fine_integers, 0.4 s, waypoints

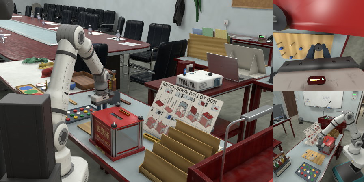R 516 -139 106, 1 0 -100, -75 66 -1, 26. Base. Camera -964 -350 755, 95 1 -32, 2 -100 2
51570,-13855,10580,-12873,28572,-64,2567,0,0,0

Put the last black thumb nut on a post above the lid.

48769,-13147,21445,-18703,25246,-2,47,13,-4,-2
